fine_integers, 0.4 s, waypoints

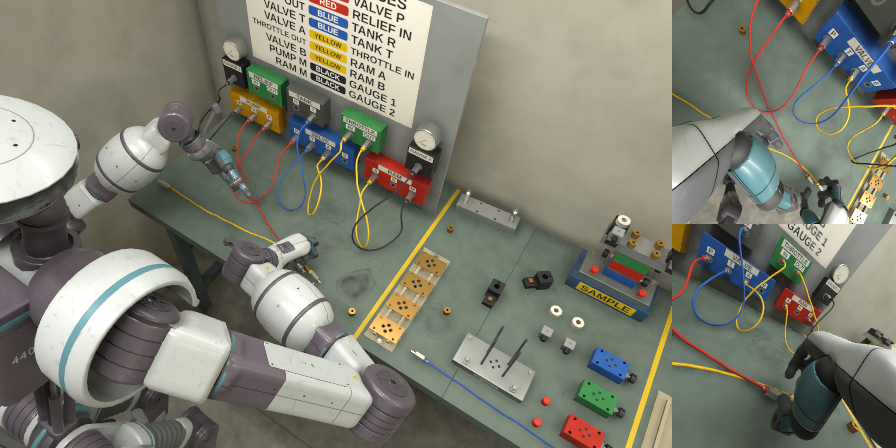R 533 -155 832, 24 -8 -97, 91 -33 25, 16, tips 24 33 133, 26 84 135, 9 55 93. L 572 55 966, -16 -90 -40, -40 -32 86, 50, tips 21 -12 153, 21 -110 155, 8 -54 93. Base. Camera -68 -651 2067, 50 32 -80, 56 -83 2
53347,-15538,83210,23936,16860,2177,1612,2417,3275,13315,2578,8387,13487,867,5467,9291,57243,5536,96550,19231,-5066,1108,4992,2120,-1165,15324,2145,-10957,15492,828,-5437,9310,0,0,0

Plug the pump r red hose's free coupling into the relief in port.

53346,-15464,82126,23923,16840,2283,1609,2423,3274,13371,2538,8323,13535,868,5477,9291,57216,5531,96558,19209,-5035,1072,2780,2112,-2682,15327,2143,-9259,15497,820,-5445,9318,4,0,-1
